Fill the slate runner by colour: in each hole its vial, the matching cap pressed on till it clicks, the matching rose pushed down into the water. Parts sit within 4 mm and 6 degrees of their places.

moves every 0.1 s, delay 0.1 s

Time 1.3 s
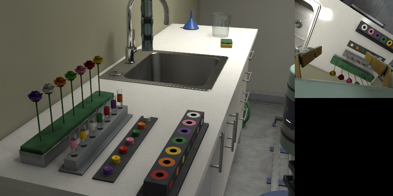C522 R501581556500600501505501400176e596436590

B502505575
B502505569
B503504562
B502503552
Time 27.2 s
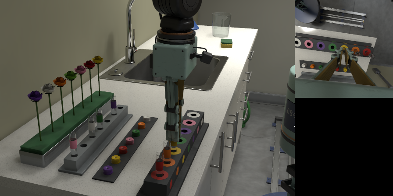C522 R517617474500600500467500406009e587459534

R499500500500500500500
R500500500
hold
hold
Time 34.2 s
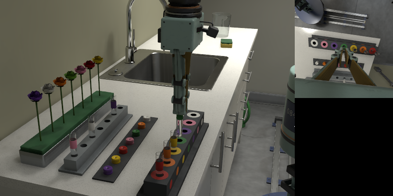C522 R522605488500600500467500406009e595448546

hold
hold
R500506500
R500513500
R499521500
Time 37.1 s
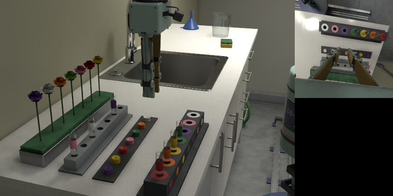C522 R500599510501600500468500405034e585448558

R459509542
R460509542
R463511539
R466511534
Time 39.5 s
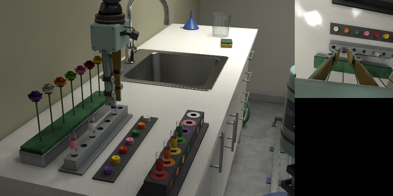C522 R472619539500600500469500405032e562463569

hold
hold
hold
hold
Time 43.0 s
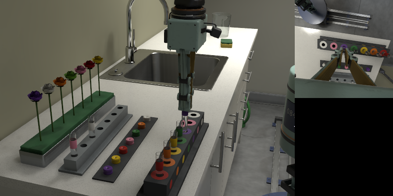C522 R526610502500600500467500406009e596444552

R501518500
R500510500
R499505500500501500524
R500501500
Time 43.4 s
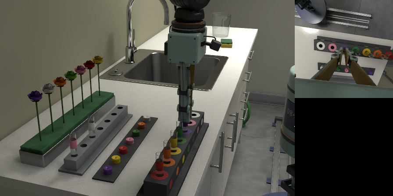C522 R526617502500600500467500406009e593447550

hold
hold
hold
hold
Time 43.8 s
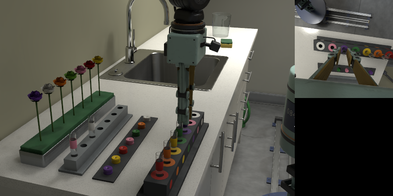C522 R526618502500600500466500406033e592447550

hold
hold
R500489500
R500477500
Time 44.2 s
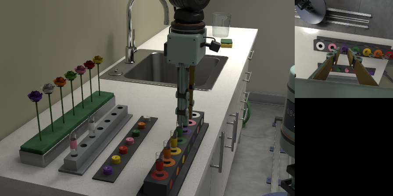C522 R526618502500600500466500406034e592447550

R498461499
R494454498
R483460493
R470474488
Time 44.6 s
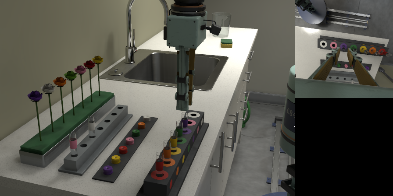C522 R525604502500600500466499406034e598442554

R456492483501499499500
R450502481
R446508480
R446510479
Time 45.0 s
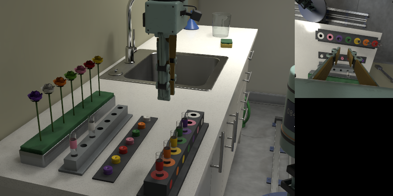C522 R510597496501600500467501405034e591448551

R446509479499499502500
R445508479
R445508480
R445509479
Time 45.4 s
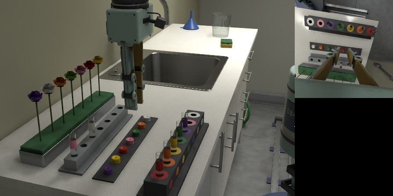C522 R488600487502600501468501405034e575462544

R446510479499499502500
R447510479
R450512481
R456513483
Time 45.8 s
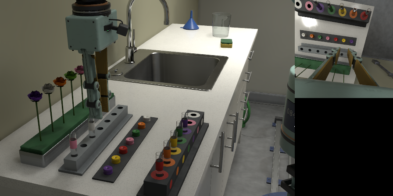C522 R466602479502600501469502405034e560482537

R468512488
R479511492
R490509496
R496507499
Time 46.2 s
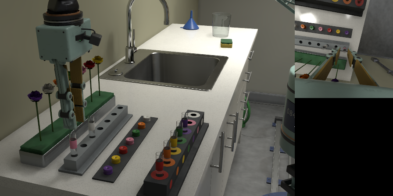C522 R452607474502600501469501405034e550498533

R499504500
R500501500
R500502500
hold
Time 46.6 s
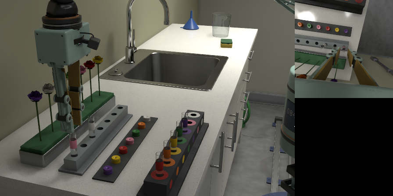C522 R451609473500600500469500405034e550499533

hold
hold
R500510500
R500520500
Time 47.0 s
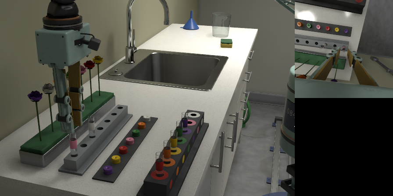C522 R451609473500600500469500405034e550498533

R500524500
R500518500
R500510500
R500506500
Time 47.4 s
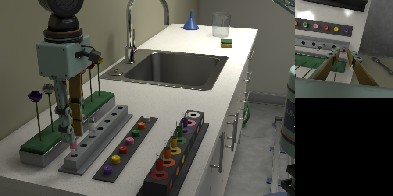C522 R451617473500600500469500405034e549501532

hold
R500500500
hold
R500500500500500500466
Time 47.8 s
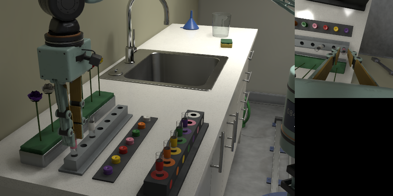C522 R451618473500600500469500405034e548501532

hold
hold
hold
hold
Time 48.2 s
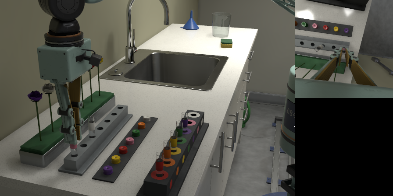C522 R451618473500600500469500405011e548501532

hold
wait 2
R500489500
R500478500
R500466500
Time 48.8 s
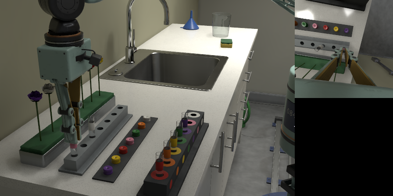C522 R451617473500600500469500405009e549501532

R502464501
R513469507
R526477514
R539486521
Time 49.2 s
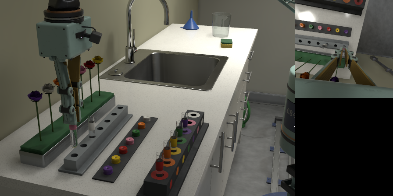C522 R453604474500600500469500405009e552494534

R547492525
R550497527
R550499527501501498500
R550500527
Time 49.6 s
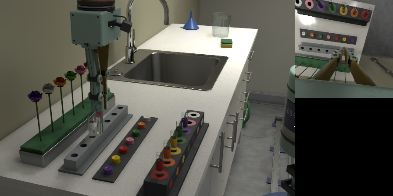C522 R471600484498600499469498405009e566472542

R550500527
R550500527
R550501527
R550501527
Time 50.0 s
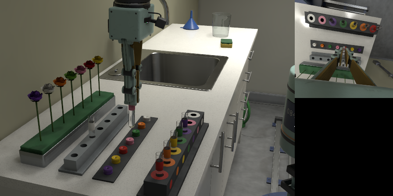C522 R492600495498600499468498405009e580456550

R550501527501501498500
R549501526
R549502526
R546503524
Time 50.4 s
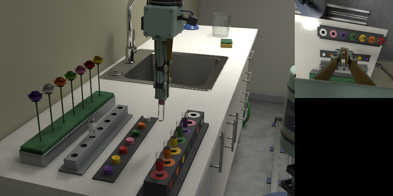C522 R513601506498600499467498406009e593444557

R540505521
R529506515
R518506509
R508506504
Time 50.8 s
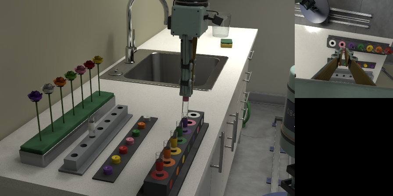C522 R530603515498600499467498405009e603437562

R502505501501501498500
R499504500
R499502500
R500501500
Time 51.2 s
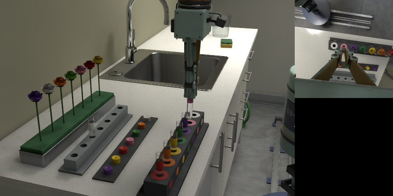C522 R532605516500600500466500406009e602437562

hold
hold
hold
R500506500
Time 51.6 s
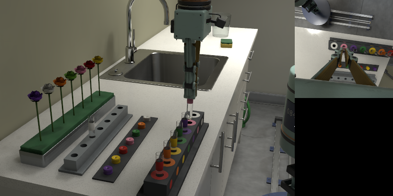C522 R532605516500600500466500406009e602437562

R500513500
R500521500
R500524500
R500522500
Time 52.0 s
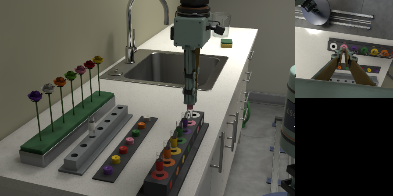C522 R532611516500600500466500406009e600439560

R500517500
R500509500
R500505500500500501524
hold
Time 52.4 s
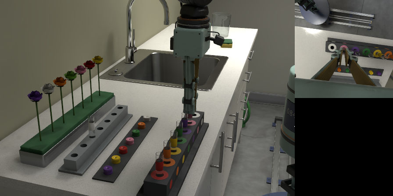C522 R532617516500600500466500406009e596442558

hold
hold
hold
hold
R500489501
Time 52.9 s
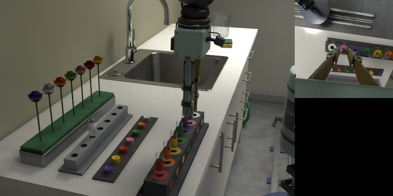C522 R532617516500600500467500406034e596442557

R500475500
R497459500
R492453498
R478461495
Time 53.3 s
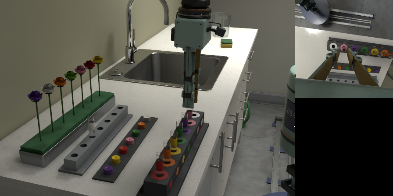C522 R531608516499600500467500406034e601439561

R465476491500499499500
R451495488
R445504487
R442509486
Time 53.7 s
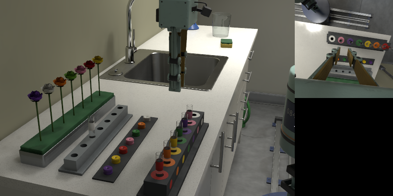C522 R518597513500600500467500405034e598440562

R441510486500499501500
R441509486
R441509486
R441510486
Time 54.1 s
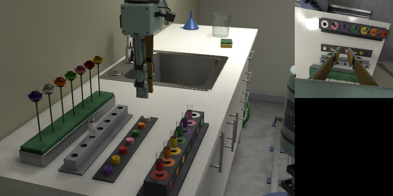C522 R495600508502600501468501405034e581453556

R442511486
R444512487499499503500
R449512488
R462512491
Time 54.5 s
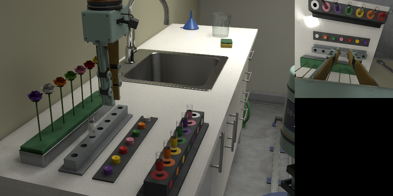C522 R471603502502600501469501405034e564468551

R475511494
R488509497
R495507498
R499505499
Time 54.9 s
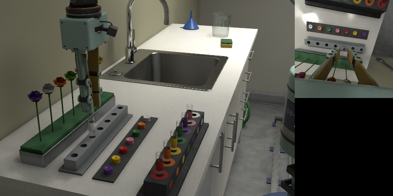C522 R460608500501600500469501405034e557478549

R500502500500500501500
R500501500
hold
hold
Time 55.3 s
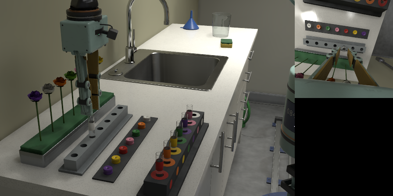C522 R460609500500600500469500405034e557478548

hold
R500510500
R500520500
R500524500
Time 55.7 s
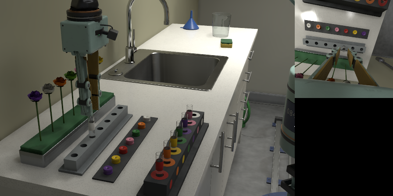C522 R460610500500600500469500405034e556478548

R500518500
R500510500
R500506500
R500502500
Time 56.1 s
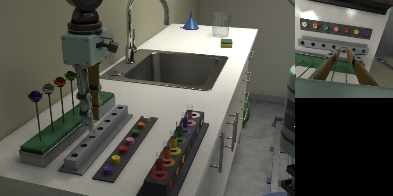C522 R460618500500600500469500405034e554481547

R500500500500500500466
hold
hold
hold
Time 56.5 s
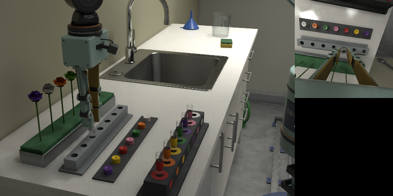C522 R460618500500600500469500405023e554482547

hold
hold
hold
hold
R500489500
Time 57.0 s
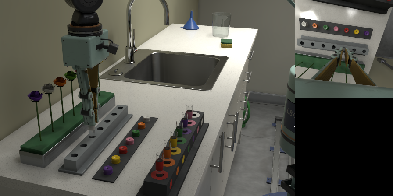C522 R460618500500600500469500405009e554482547

R501476500
R502460501
R504454502
R516459507
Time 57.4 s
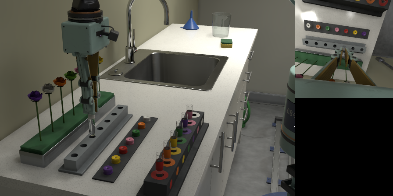C522 R460607500499600500469500405009e557478548

R530473512
R543488517
R550497520500501499500
R554503522
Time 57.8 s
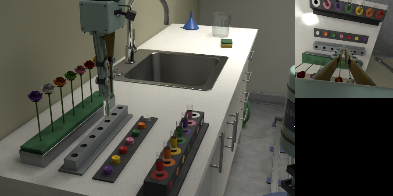C522 R473597505498600500469499405009e568464553

R555503523
R554502522
R554503522
R554503522
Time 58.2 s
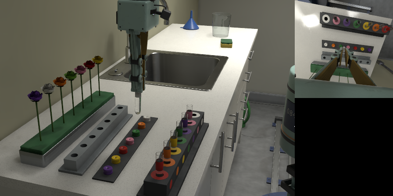C522 R496599514498600499468498405009e583450560

R554503522501501498500
R553503522
R553504522501501497500
R550505521
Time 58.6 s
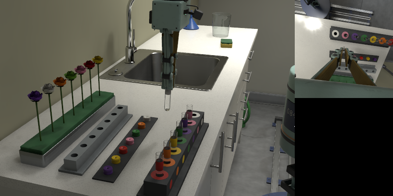C522 R518600523498600499468498405009e597439566

R545507518
R533507513
R520507508
R509506504
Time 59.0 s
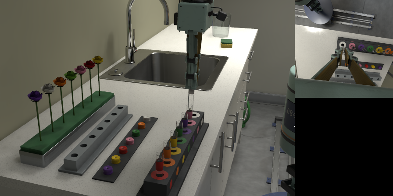C522 R535603530499600499467499406009e607433570

R503506502
R500504500
R500502500
hold
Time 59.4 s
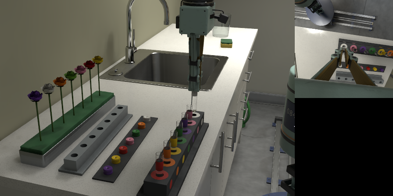C522 R536605530501600500467500406009e606433570

hold
hold
R500506500
R500513500
